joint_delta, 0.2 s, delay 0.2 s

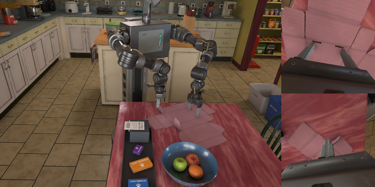R joints 89 17 -110 107 -71 -7 122, 455 -124 66, 0 0 -100, -84 54 0, 0. L joints 86 7 -117 73 -62 3 65, 561 107 15, 0 0 -100, 100 -5 0, 86. Torso joints 714. Base. Camera 1457 -845 832, -76 44 -48, 49 87 3

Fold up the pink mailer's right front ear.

R482442506446500501508500 L492498497494506499497501 B500500500
